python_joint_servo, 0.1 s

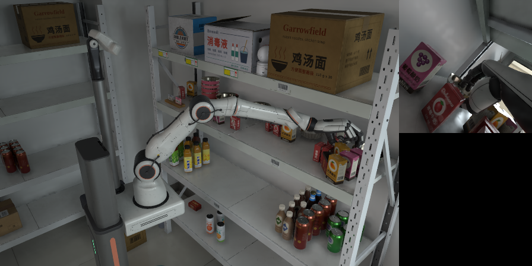R joints 24 38 67 97 -26 -84, 849 -456 65, 37 -50 -78, 59 -52 62, 30, tips 22 41 177, 34 92 178, 9 92 178, -14 57 94, -31 55 85. Torso joints 590. Camera -386 -1224 768, 46 78 -43, 85 -52 -3
arm.servo_j([0.426, 0.672, 1.173, 1.686, -0.454, -1.459])
arm.gripper.move(0.030)
arm.move_thumb(0.022, 0.041, 0.177)
arm.move_index(0.034, 0.092, 0.178)
arm.move_middle(0.009, 0.092, 0.178)
arm.move_ring(-0.014, 0.057, 0.094)
arm.move_little(-0.031, 0.055, 0.085)
torso.move(0.590)

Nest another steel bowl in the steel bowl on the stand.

arm.servo_j([0.427, 0.677, 1.177, 1.667, -0.453, -1.435])
arm.move_little(-0.030, 0.055, 0.085)
